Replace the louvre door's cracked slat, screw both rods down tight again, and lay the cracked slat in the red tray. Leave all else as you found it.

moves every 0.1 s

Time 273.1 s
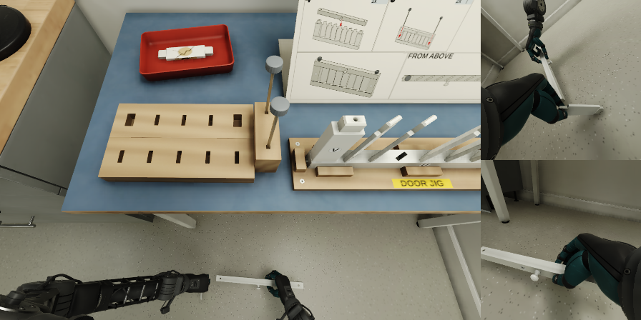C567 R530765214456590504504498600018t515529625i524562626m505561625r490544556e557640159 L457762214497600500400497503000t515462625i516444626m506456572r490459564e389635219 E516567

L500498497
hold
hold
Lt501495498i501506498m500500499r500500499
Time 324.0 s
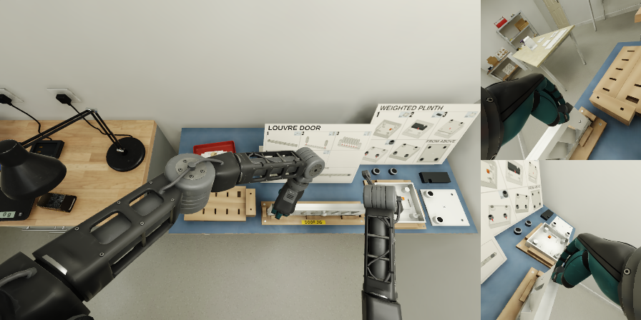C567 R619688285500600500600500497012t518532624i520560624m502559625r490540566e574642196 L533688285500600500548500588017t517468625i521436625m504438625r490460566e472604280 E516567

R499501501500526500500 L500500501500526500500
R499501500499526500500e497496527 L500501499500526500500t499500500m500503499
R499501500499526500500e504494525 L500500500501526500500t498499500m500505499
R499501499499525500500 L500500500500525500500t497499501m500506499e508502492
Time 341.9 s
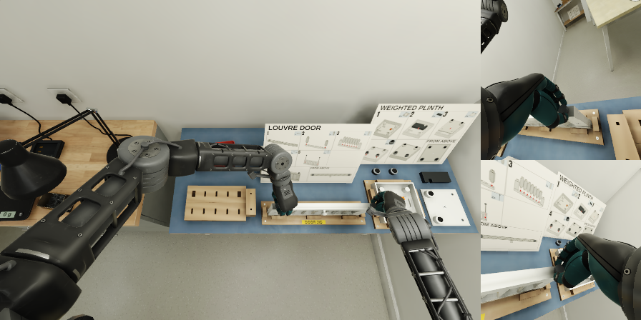C567 R618689284500600500560500580013t515533624i523562625m506560624r490543556e606622175 L533688285500600500456500590012t515468624i524439625m506442624r490456555e447605291 E516567

R500500501499527500500 L500500499500527500500
R500500501499527500500 L500500499500527501500
R501500500499527500500t503520493i498487496 L500500499500527501500
R501500500499527500500 L500500500500527501500e527504484
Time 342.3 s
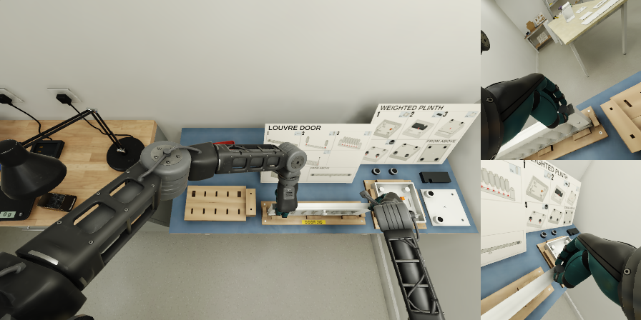C567 R618689284499600500588500547013t515533624i523562625m506560624r490543556e596632181 L533688285501600499499501600012t515468624i524439625m506442624r490456555e459604287 E516567

R501500500499527500500 L500500500501527501500e525507482
R501500500499527500500m500494498 L500500499501526500500
R500500500499528500500t503519493i498489496m500495498 L500500500500526500500
R500500501499527500500 L500500501500527501500
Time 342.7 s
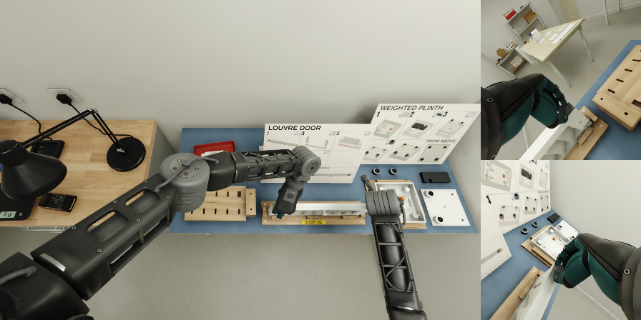C567 R619689284500600501600500508013t515532624i524561625m506560624r490543556e587637191 L533688285501600499538500592012t515468623i524439625m506442624r490456555e470605280 E516567

R501500500499527500500t503518494i498490496m500496498 L500500500501527501500e520500485
R501500500499527500500 L499500499501527500500
R500500500499527500500 L499500500501526500500
R500500500500527500500t503520493i498490496m501495498 L499500501501526500500t502482494i497511496
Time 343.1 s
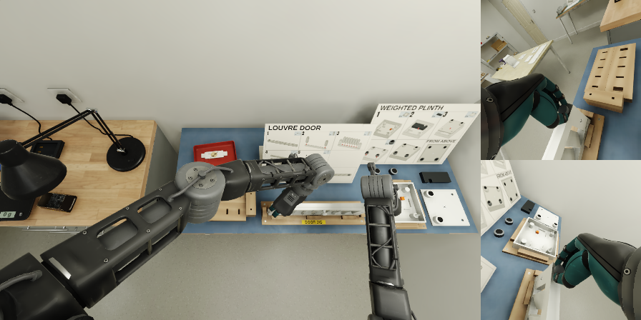C567 R619689285500600500595500468014t515532624i524561625m505560624r490543556e580639202 L533688284500600500571500570012t514468624i524439624m506442624r490456555e477605275 E516567

R500500499500525500500 L499500501500525500500
R500500499499516500500t503522492i498488496m500494498 L499500501500517501500
R500500500499506500500
hold
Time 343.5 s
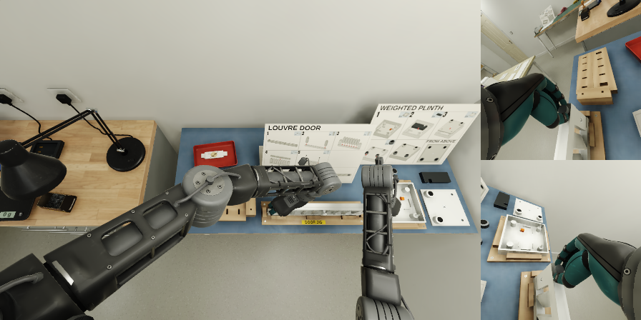C567 R619689284500600500584500446013t515532624i524561625m506560624r490543556e576639209 L533688284500600500587501550013t515468624i523439624m506442624r490456555e480604273 E516567

hold
L500500500500500500500
hold
hold
hold
L500500500500500500500
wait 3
R501500500500501500500t502516494i498491496m500496498 L499500501t501486495i498509497m500503499
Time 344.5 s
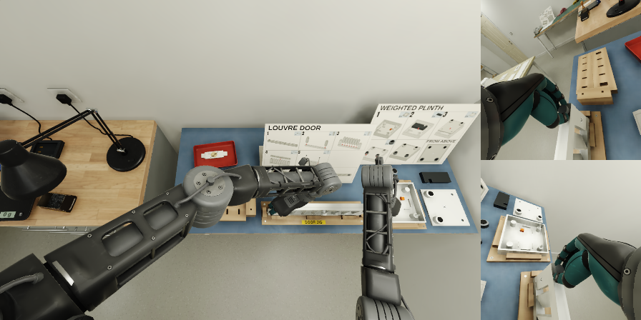C567 R619689284500600500584500446013t515532624i524561625m506560624r490543556e576639209 L533688284499600499587501549013t515468624i523439625m506442624r490456555e480604273 E516567

R501498500500497500500t501506498i499497499m500499499 L499499501501496499500t500495499i499503499m500501500
R501490500500477500500t500499500i500501500m500501500 L499490501501476500500t500501500i500499500m500499500
R502481500500455500500t500497500i500503500m500503500 L499482501500454500500t500503500i500497500m500497500
R501485499501444499500t499496500i500505500m500505500e535492443 L500485501500443500500t501504500i500495500m500495500
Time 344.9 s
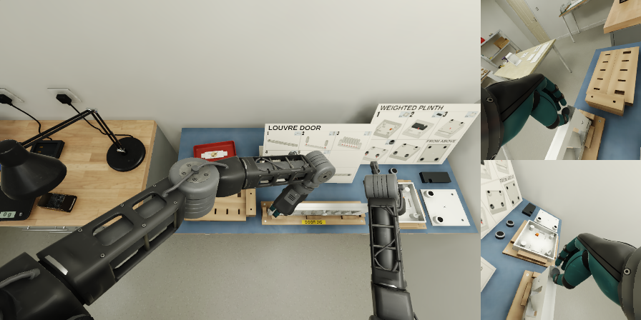C567 R620684284500600500599500487018t515530624i524563625m505562624r490543556e581639200 L533683285500600500557500582017t515470624i523437625m506440624r490456555e473605278 E516567

R499494500501441500500t500493500i500508500m500509500r500498504e540483442 L500494501500441500500t501507500i500493500m500489500r500502504
R498500499500441500500m501507501r500497506e541475448 L500499499499441500500i500495501r500501505
R499500500500442500500m501505501r500498508 L500500500499442500500i500497501m501494501r500501505
R499500500500442500500 L500500501500442500500r500501505
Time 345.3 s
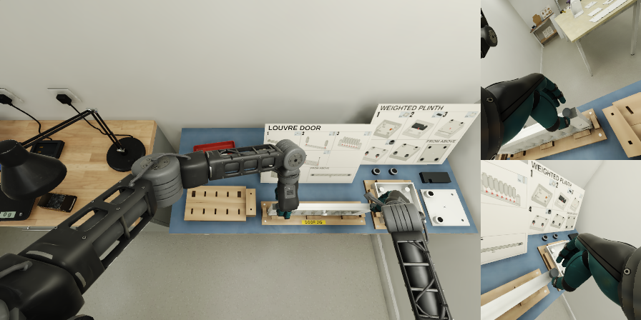C567 R619684284501600499574500567032t515523624i524570625m506570625r490540563e599629179 L533683285499600501475499597031t515477624i523430626m506430625r490458561e452612285 E516567

R500499500501443501500r500500504 L500500500500443499500i500499500r500501505
R500499500501450501500e545448490 L500499499499450499500r500501504
R500499500501458501500 L500499500499457499500r500501503
R500499500501462501500r500500501 L501499500500461499500
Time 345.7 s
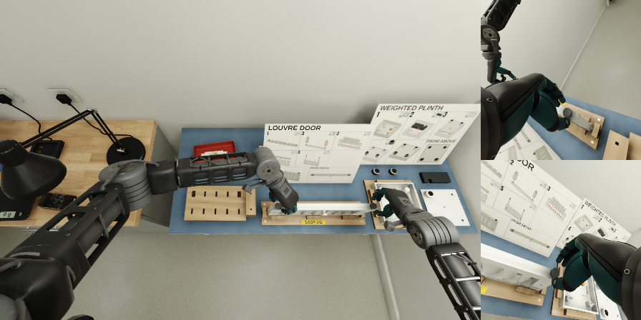C567 R618684284501600499513501599032t515523624i524570625m506570625r490540565e617609174 L533683285499600500418499557032t515477624i523430625m507430626r490459566e431618283 E516567

R501499501501465501500 L500499499500465499500
R502499500500469500500 L500499499500469499500
R502499500500470500500 L500500500500470499500
R501500500500469500500 L499501500500469500500
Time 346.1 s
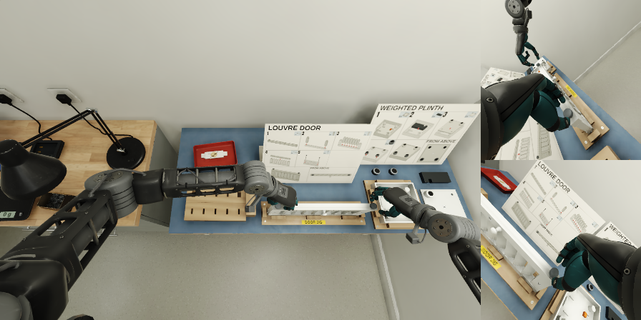C567 R619684283501600500467501594032t515523624i524570625m506570625r490540566e623601179 L533683285500600500401500513032t515477624i523430625m507430626r490460566e422622279 E516567

R500501501500465500500 L500500499500465500500
R499500501500461500500 L500500500500461500500
R499500501500456500500 L500501499500457500500
R500500500499449500500 L500501499501450501500
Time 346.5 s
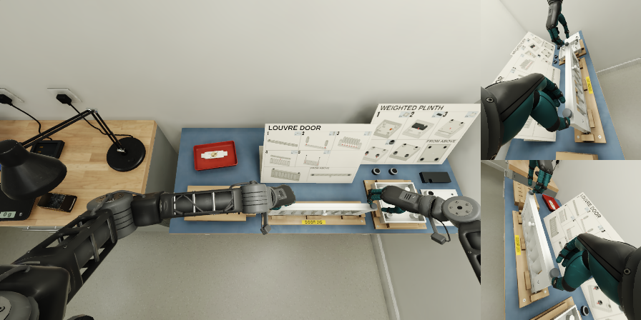C567 R619684284500600500424500565032t515523624i524570625m506570625r490540566e620607189 L533683285500600499407500463032t515477624i523430625m507430626r490460566e420631268 E516567

R500500500499444500500 L501500500501444501500
R500499501500442499500 L501499500501442500500
R500500501500443499500e487495557 L500500500501442500500e543517458
R500500500499444498500 L500501500501444501500
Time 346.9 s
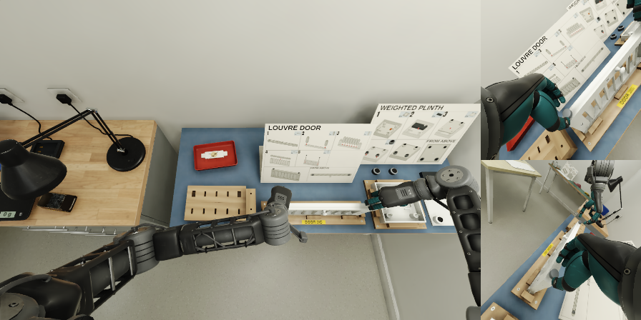C567 R619684284499600501403499478032t515523624i524570625m506570625r490540566e615609212 L533683285501600500476500403032t515477624i523430625m507430626r490460566e433642248 E516567

R501500500499447498500 L500501499501448502500e550502475
R501502500499455498500 L500503498500456501500e542495495
R501505500499464498500 L500505499500464501500e532490510
R501508501499473499500 L500507500500472501500e525489514
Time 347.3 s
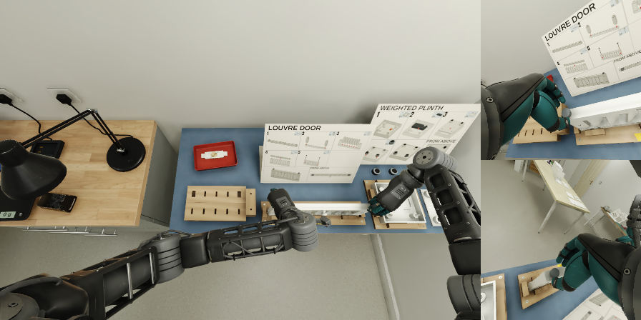C567 R619685284499600501434500425032t515523624i524570625m506570625r490540566e609607226 L533684285501600500536500407032t515477624i523430625m507430626r490460566e450641244 E516567

R501510500499481499500 L500508500500481501500e517491512
R500510499500490499500 L500510500500491501500e508495509
R500509499500497499500 L500509500e502497506
hold
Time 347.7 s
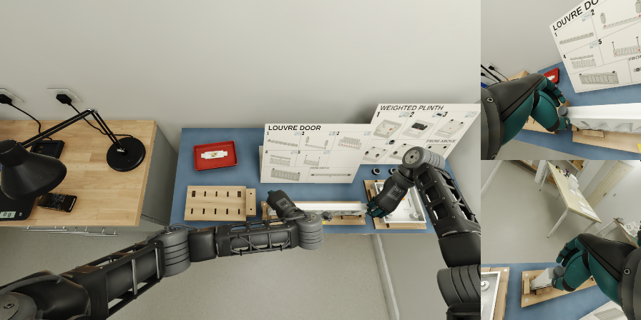C567 R619689284500600500444500417032t515523624i524570625m506570625r490540566e607607229 L533688285500600500548500412032t515477624i523430625m507430626r490460566e454638248 E516567

hold
hold
R500500500 L500500500
Rt500508500i500492500m500491500 Lt500492501i500510500m500506500
R500501500500501500500t500507499i500498500m500496499 Lt500490501e499499505
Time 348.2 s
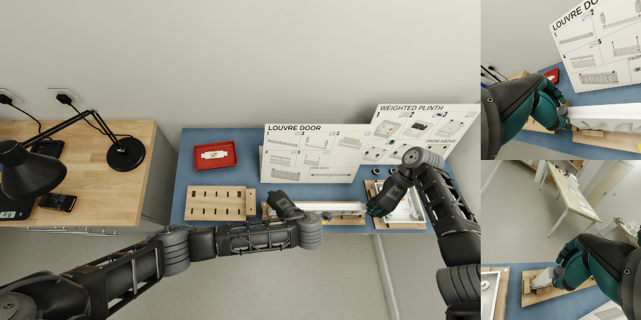C567 R619689284500600500444500417025t515527624i524567625m506566625r490540566e606607230 L533688285500600500548500412025t515474625i523434626m507433626r490460566e454638248 E516567

R500501500500502500500t500501501m500498500 L500500500500501500500i500506500m500506500
R500500500500502500500t500502500i500496500m500495500 L500500500500502500500i500503500m500505500e497498508
R500500500500502500500t500497501i500497501m500496501 L500500500500503500500t501492497i500505498m500504498r500500499e496497510
R500500500500504500500i500497500m500495500 L500500501500504500500t501484494i499510497m499507497r500500497e495497510
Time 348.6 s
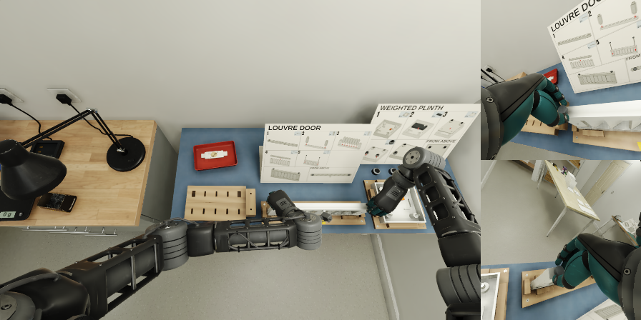C567 R620689284500600500441500419021t515527624i524564625m506562626r490540566e606607230 L533688285500600501544501410015t516469625i524439625m507438625r490460566e453637251 E516567

R500500500500509500500t500503499i500499500m500498499 L500500500499509500500t501484494e491497513
R501500499500517500500t502521494i499491497m499490496r500501498 L499500499499517500500r500500497e483497518
R501500500500524500500t504536485i498484494m499484492r500500497 L498500500500524500500t501484494i498510496m500506497r500500497
R500500500500527500500t504534485i497484494m499482491 L499499500500526500500t501483494m500506497
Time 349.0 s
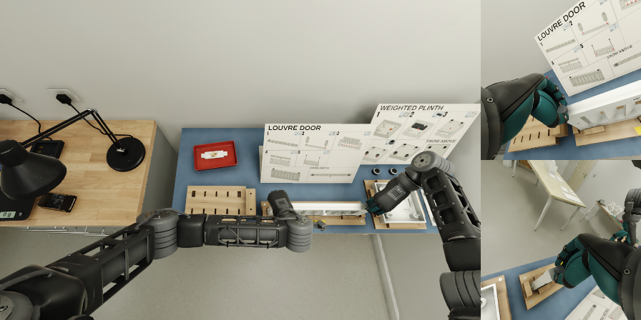C567 R620689284500600500421500439013t515533623i524560624m506561625r490540564e607608227 L533688285500600500518500402014t516468624i524439625m506439624r490460562e447636258 E516567

R500500499500527501500t504529487i497487495r500500497 L499499501500527500500t501482493m500506497r500500497
R500499499500527501500t503528488r500500497 L500499501499527500500t501479492i498511496m500507497r500499497e475493518
R500499500500527500500t503524491i499489496m499484493 L500499501500527500500t501477491i498512496m500508496
R500500500501527500500m499486493r500500497 L500499501500527499500t501475490i498514495m500510496r500499497
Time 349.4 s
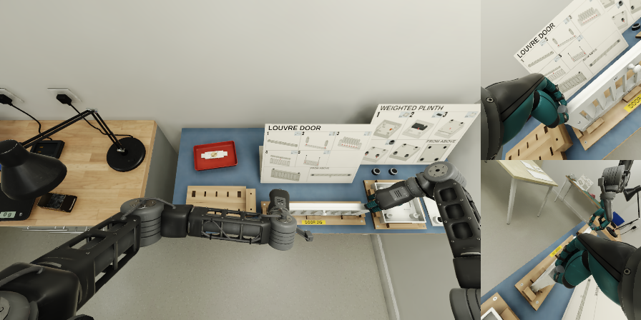C567 R619689284500600500403500475013t515532624i524560624m507561625r490540561e611610219 L532688285499600500479500402013t516467624i524439625m506439624r490459558e437634265 E516567

R500500499501527500500t503524491m499486494e512502474 L500499501499527499500
R500500499500526500500t503520492i498492497m498488494r500501497 L500499501499527500500t501477491m499509496r500499498e479492512
R500500500500526500500t502518494i498493498m499489495 L501499502500527500500t501478492i497512496m499508497
R500500500501527500500t502516495i498494498m499488495r500501498 L501499501500526499500t501479493r500499499
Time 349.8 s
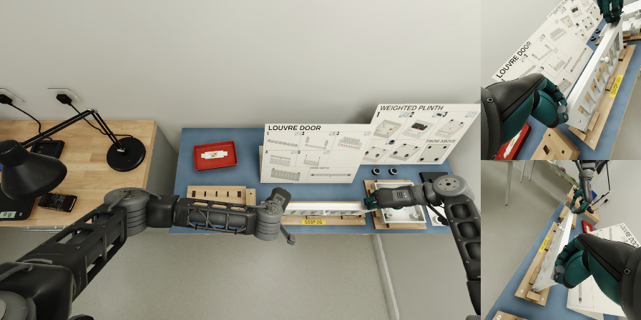C567 R619689283500600500400500509013t515532623i524560624m506561625r490541558e615611208 L532688285499600500446500416013t515468624i524440625m506439624r490458556e428630270 E516567

R500500500501527501500i499493498r500501499 L500499501500526499500t501480493i498511496m500507497
R500500499500527501500r500501499 L500499501500527500500t501482494i498511497m500506498e487483520
R500500500500527500500 L501499501500527500500t501483495i498510497
R500500500501527500500 L501499502499527500500t501484495i498509497m500505498
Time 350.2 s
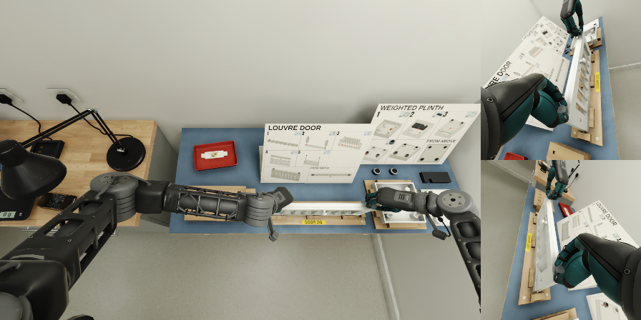C567 R619689284500600499415500552014t515532624i524560625m506561625r490542556e617610196 L533688285500600500415500447014t515468624i523440625m506439625r490457556e422624278 E516567

R500500500501527500500 L501499501499527500500t501485495m500504498
R500500500500527500500e507490477 L501499501500527500500t500487496i499507497m500503498
R500500500501526500500t502515495i498495498m499489495r500501499 L501499501500527499500t500488497m500503499
R501500500501526500500t502512497i499497499m500491496 L501499501499527499500t500487496i499508497e508470523
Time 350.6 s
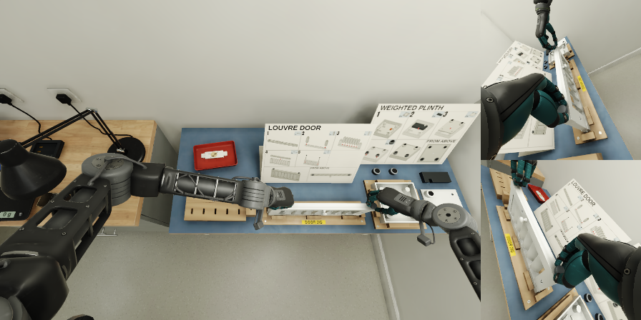C567 R618689283500600500441500581014t515532624i523560625m506561625r490543556e620607186 L533688285500600500401500485014t515468624i523439625m506439625r490457556e422615286 E516567

R500500500500527500500m500491496 L501499501499527500500t500485495i499510497m500505498
R500500500500527500500i499495499 L501499502500527500500
R500500500501527500500t501515495i499494498m499490495 L501499501500527500500
R500500500501526501500t501513495 L501499501500526500500i498509497
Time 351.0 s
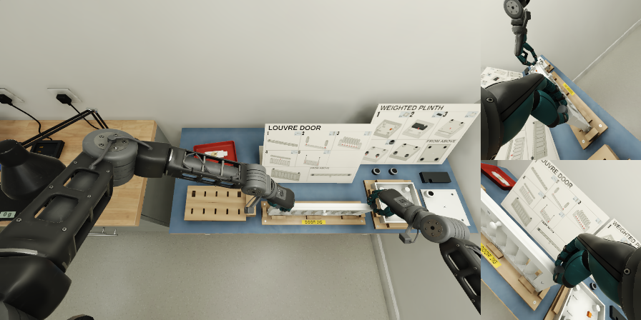C567 R618689283501600500478500598014t515532624i524561625m506561625r490543555e622602181 L533688285500600500403500525014t515468624i524440625m506439625r490457556e428602294 E516567

R500500500500526501500t501513496i499495498m499491496 L501499502500526500500
R499500500500527501500t501512496m500491496 L502499501500527500500
R499500500500528500500t501516495i499493498m500489495 L502499501500528500500t501487496
R500500500500528500500t502520493i498491497m500487494 L502499500499528500500
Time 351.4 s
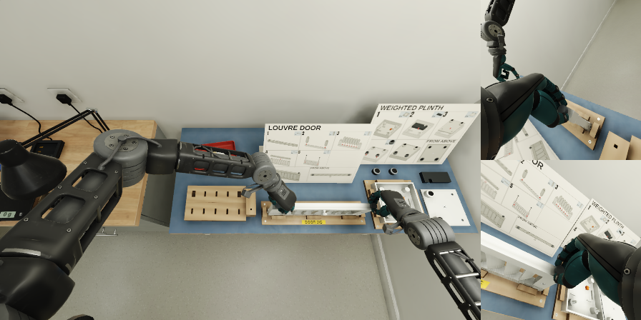C567 R618689284500600500517500598014t515532624i524560625m506561625r490543555e620605177 L533688285500600500420500561014t516468624i524439625m506439625r490457556e433603294 E516567

R500500500500527500500t503523491i498490496m499485492 L502499500499527500500
R500500500500527500500m499485493 L502499500500527500500
R501500500500528500500t503522492 L502499500500527500500
R501500500500528500500t503523492 L501499500500527500500e528498496
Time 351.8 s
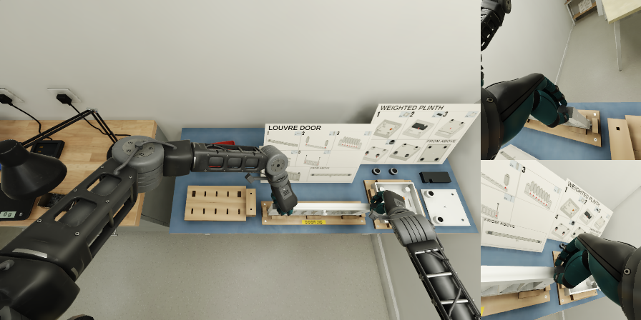C567 R618689284500600500555500584013t515532624i523560624m505560625r490543555e611617175 L533688285500600500450500587014t516468624i524439625m506439625r490457556e442605292 E516567

R501500500500527500500 L501499500500527500500
R501500500500527500500t502517494i499493498m500489495 L502499500500527501500
R501500500499527500500t501513496i499494499m501490496 L502499500500527501500
R501500500499527500500i499495499m501491496 L501499500500527500500
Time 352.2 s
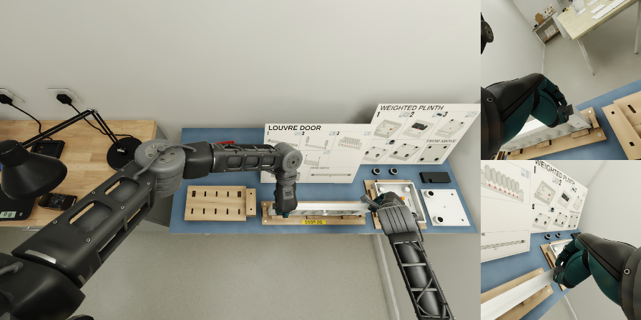C567 R619689284500600500583500556014t516532624i523561625m506560625r490543555e601627179 L533688285500600500488500599014t516468624i524439625m506439625r490457556e455604289 E516567

R500500501500527500500t500512496e481517518 L501500500501527500500e527504487
R500500500500527500500t500512496m499491496 L501500499501527500500e526507485
R500501500499526500500t500511497i499496498m499492496 L501500499500527501500
R500500501499526500500 L501499499500527501500e526500484
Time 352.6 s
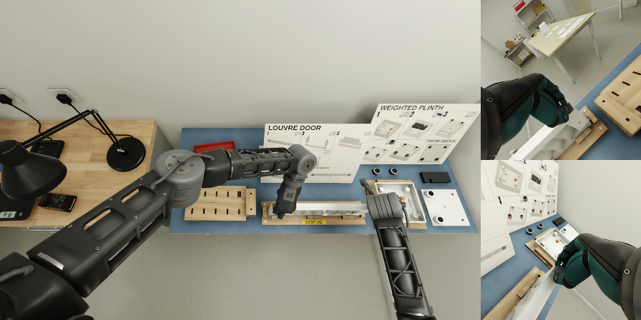C567 R619689285500600500598500519014t515531624i523560625m506560625r490543555e593634187 L533688285500600500528500596014t516468624i524439625m506439625r490457556e465605283 E516567

R500500500500527500500t500514496i499495498m500491496 L501499499500527500500t499486496i498510497m500504499
R500500500500527500500t501516495m500490495 L501500499500527500500e521501484
R500500500499526500500t501519494i499493498m500488495 L501499500501527501500
R500500500499526500500t502521492i499492497m499487494 L501500499501527501500t500487496
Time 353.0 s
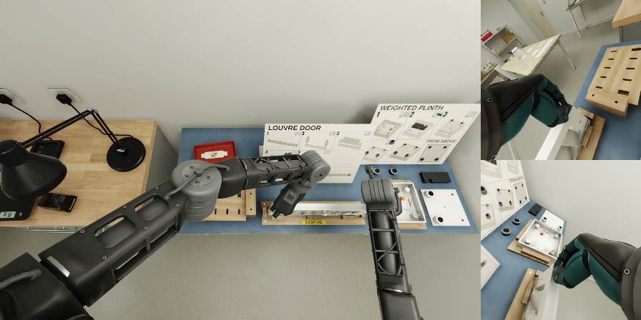C567 R619689284500600500599500484014t515532624i523560624m506561625r490543555e585638197 L533688285500600499559500581014t515468624i524439625m506438625r490457556e474605277 E516567

R500500500500526500500t502523491i499490497m499486493 L500500499501527500500t500489497i498509497m500504499
R500500500500526500500t502520493i499492498m499487494 L500500500500527500500t500490497i498508497m500503499
R499500500500522500500t501514495i499495498m500490495 L500500500500523500500t500491497
R499500500499512500500m500489495 L500500500501513500500t501491497m500502499
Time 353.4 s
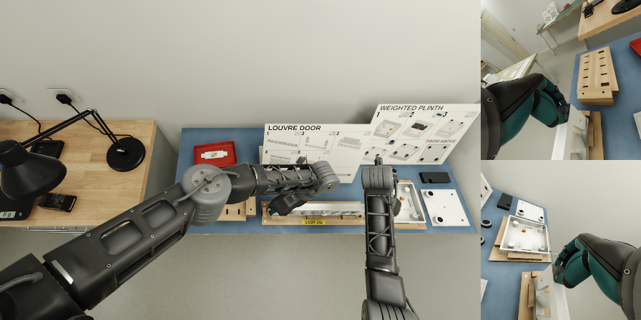C567 R619689284500600500585500447014t515532624i524560625m506561625r490543555e579639208 L533688285500600500586500551014t515468624i523439625m506438625r490457556e479604274 E516567

Rt501512496i499496498m500490496
R500500500500500500500t501514495i499494498m499489495 Lt501488496i499509497m500504498
Rt501520494i498492498m499487494 Lt501484495i499510496m500505498
Rt501512496i499495498m499492496 Lt501490497i499506498m500503499
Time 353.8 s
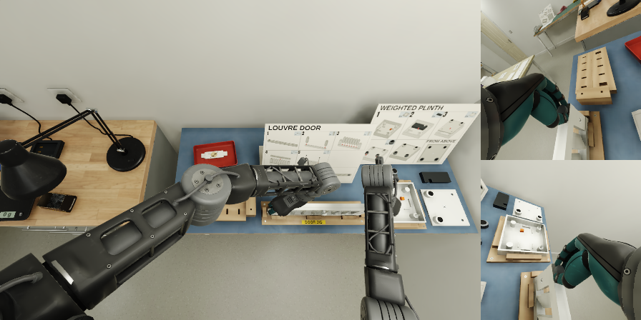C567 R619689285500600500584500446014t515532624i523560625m506561625r490543555e579638209 L533688285500600500587500550014t515468624i524440625m507439625r490457556e479604274 E516567

R500500499500501500500t500502500i500499500m500499500 L500499500500501500500t500499500i499501500m500501500
R500496499500492500500t500498500i500502500m501502500e508499491 L500496500500492500500t500502500i499498500m500498500
R501486500500469500500t500496500i500504500m501504500e521498468 L500487500500469500500t500504500i500496500m500496500
R501482500500450500500t500493500i500508500m501509500r500499502e532494450 L500482500500450500500t500508500i500492500m500492500r500501502
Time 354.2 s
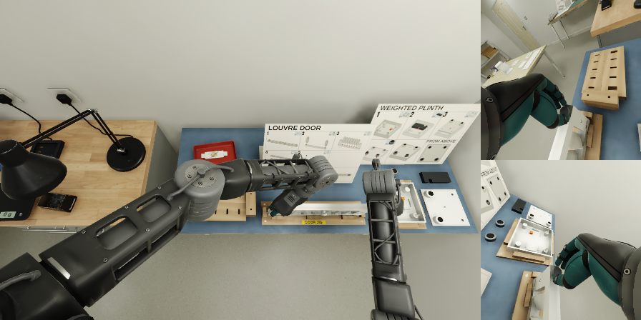C567 R619685284500600500596500473020t515529624i524563624m507564625r490543555e583638203 L533685285500600501568499573020t515471624i523436625m507436625r490457556e476604277 E516567

R500489500500443500500t500493500m500509500r500499505e536487444 L500488501500443500500i500492500r500501505e457515520
R499497499501442500500t500496500m499505500r500499506e539479446 L499497500499442500500r500501506e450521515
R500500499501442500500r500499505 L499500499499441500500i500498500r500501506
R500499500501442500500i500501501r500499505 L500500500500442500500t501500500r500501505
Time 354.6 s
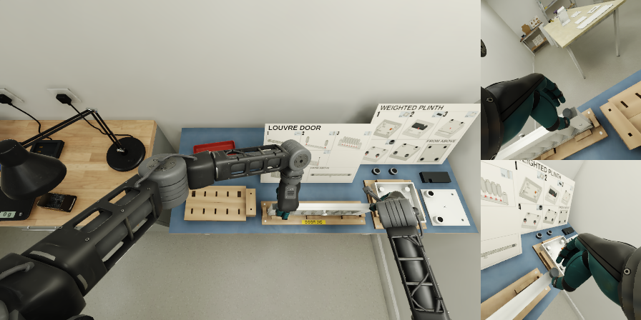C567 R619684284500600499583500555032t515523624i524569625m506571625r490542562e599630181 L533683285499600501489499599033t514477624i523429625m507429625r490459563e456611284 E516567

R500499501501442500500r500499504 L500500501500442499500r500501504
R501499500501445500500r500499503e545447484 L500500500499445499500e444515498
R501499500501454501500 L499500499499454499500
R502498501501462501500 L500500499500462499500
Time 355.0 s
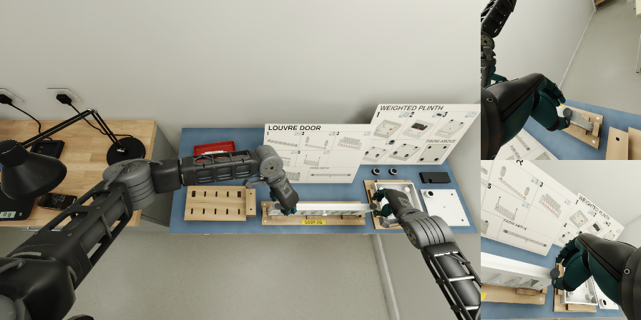C567 R618684284500600499524501597032t515523624i524570626m506571625r490540565e616610174 L533683285499600500425499566032t515477624i523429625m507429625r490460566e433618283 E516567

R501499501500465500500r500500501 L500500499500465499500e472516485
R502498501500468500500 L500500499500468499500
R503498501501471500500 L500500499500470500500
R502499501501472500500 L500500501500471500500
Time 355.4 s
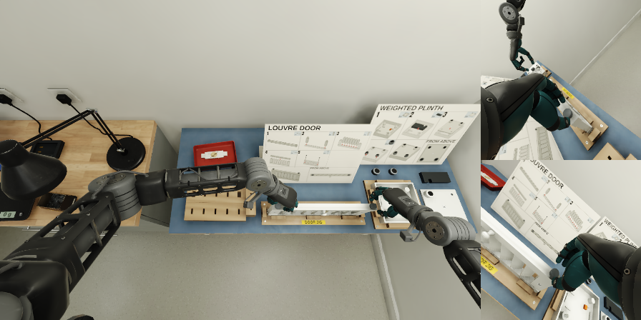C567 R618684283501600500478500597032t515523624i524570626m506571625r490540566e623599179 L533683285500600500403500524032t515477624i523429625m507429625r490460566e423623278 E516567

R501500501500471500500 L500500500500471500500
R501500501499466500500 L499501499500467500500e491519476
R500499501500462500500 L500500499500463500500
R500499500500459500500 L500500499500459500500
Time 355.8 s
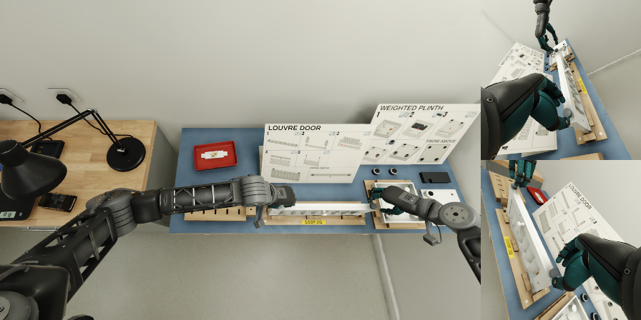C567 R619684284500600500432500574032t515523624i524570626m506571625r490540566e622603185 L533683285500600499404500473032t515477624i523429625m507429625r490460566e419631269 E516567

R500500500500452500500 L501500500501452500500
R500500501499446500500 L501501500501446501500
R499500501499445500500 L501500499501445501500e531520460
R500500501499446499500 L500500500501446501500
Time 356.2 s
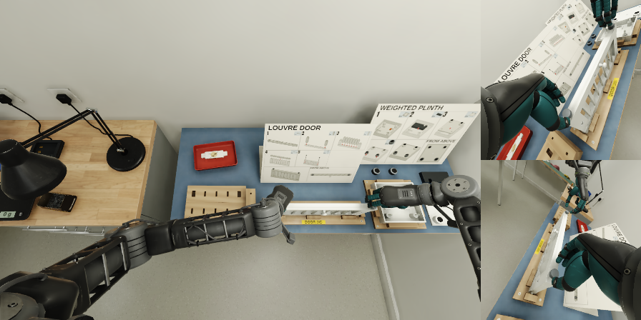C567 R619684284499600501400499505032t515523624i524570626m506571625r490540566e617609205 L533683285500600499450500413032t515477624i523429625m507429625r490460566e428641250 E516567

R500500501500446498500e487493551 L500500501501447501500e544509467
R501500500499446498500 L500501498500447501500e548503475
R502501500499453498500 L501502498501453501500e543495495
R501504501499461499500 L500504499501461501500e535490510
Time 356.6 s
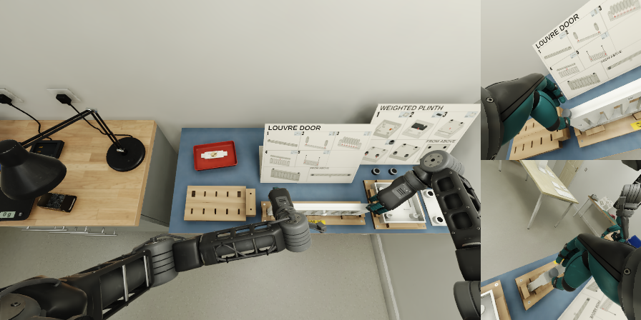C567 R619684284499600501422500437032t515523624i524570626m506571625r490540566e611606223 L533683285501600500521500402032t515477624i523429625m507429625r490460566e446642241 E516567

R501507499499469499500 L500506500500469501500e527489515
R500509500500477499500 L500508500500477501500e521491514
R500510500500487499500 L500509500500487501500e512494511
R500510500 L500510500e504496507
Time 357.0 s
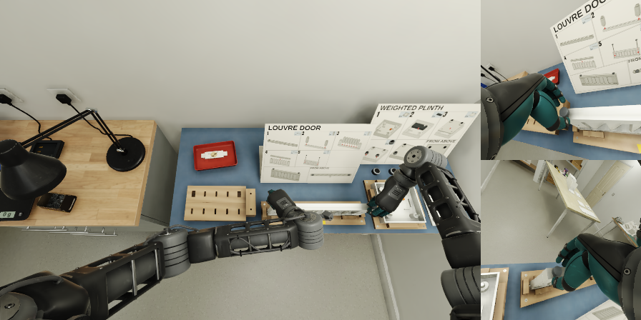C567 R619687284499600500443500418032t515523624i524570626m506571625r490540566e608606229 L533687285500600501548501412032t515477624i523429625m507429625r490460566e454639247 E516567

R500506500 L500507500e500498504
R500502500500500499500
L500500500
hold
Rt500503501i500494500m500495500 Lt500495500i500505500m500505500
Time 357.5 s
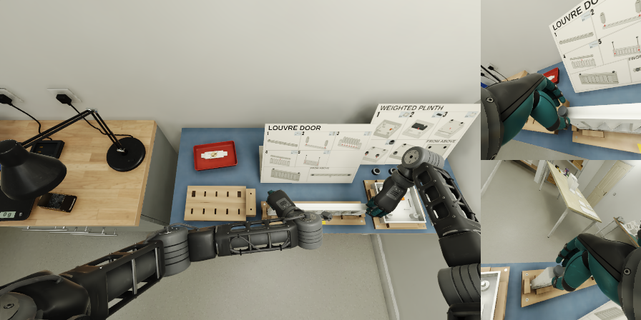C567 R619689284500600500444500417032t515523624i524570626m506571625r490540566e607607230 L533688285500600500548500412032t515477624i523429625m507429625r490460566e454638248 E516567

R500500500500501500500t500510501m500490500 Lt500497500i500502500m500502500
Ri500493499m500495500 L500500500500501500500t501482496i499509498m499509497r500500499e498498506
R500501500500502500500t500506500i500494500m500495500 L500500500500502500500t500496500i500505500m500505500r500500501e497497509
R500501500500502500500t500503498i500497499m500498499 L500499500500502500500t499501500e497497509
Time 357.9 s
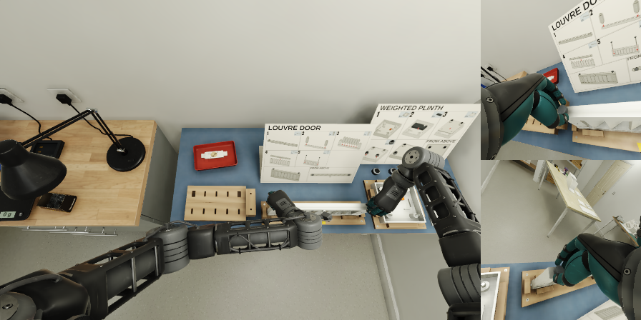C567 R620689284500600500443500418018t515531625i524563625m506563625r490540566e607607230 L533688285500600500547500412018t516469623i523436625m506436624r490460565e454638250 E516567

R500500499500503500500t501511496i499495499m500494498r500500498 L500499500499503500500t499505501i501497501m500499501r500500501e496498509
R500500500500506500500t502519493i498491497m500491496r500500497 L500500500499506500500t501484495i499506498m500506497r500500498e494498511
R500500500500514501500t503522492i498489496m500490495 L499501500500514500500t504465485i498516493m499515492r500500497e486497517
R500500499500522501500t503524491i498488496m499489495r500500497 L499500500500522500500t506456476i497523490m499521489r500500497
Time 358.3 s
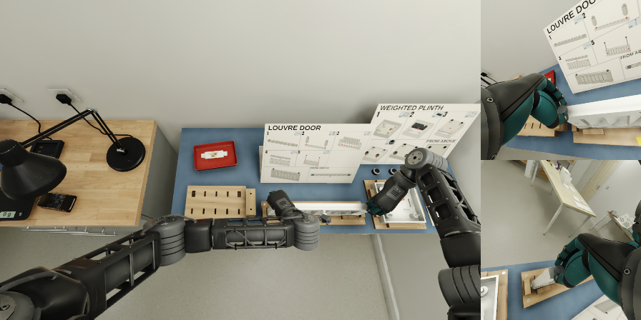C567 R620689284500600500433500426014t514532624i524561625m506561625r490540564e607607229 L533688285500600500536500407014t516467623i523438625m506438624r490460565e450636255 E516567

R500500499500526500500m499489495r500500497 L498500501500526500500t505460478i497521491r500500497
R500500499500527500500t504524491 L499499501500527500500t505461479i497520492m499519491r500500497
R500500499500527500500t504523492i498490497m500490496r500500497 L499499501500527500500t504463481i497518493m499517492r500500497e476494518
R500500499500527500500t504521492 L500500502500527500500t503466483i498517493m498516492r500500497
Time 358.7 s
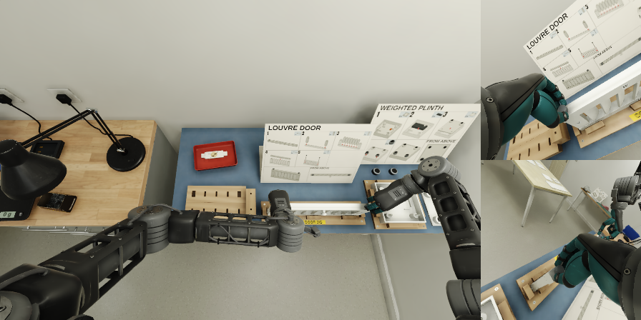C567 R619689284500600500410500457013t514533624i524560625m506561625r490540560e610608223 L532688285500600500498500400012t516466623i524439624m507439624r490460561e440635262 E516567

R500500500500527500500t504520494i498491497m500491497r500501497 L500500502500527500500t502470487i498514495m498513494r500499497
R500500499500527501500t504517494i499492497m500492497r500501497 L500500501500527500500t501475489i498511496m499511495
R500500499501527501500t504515495i499493497m500493497 L500500502500527499500t501478491i498510497m500509496r500499498
R500500499501527500500t504514496i499494498m500494497r500501498e511499471 L500500502499527499500t500480492i498509497m500508496r500499498
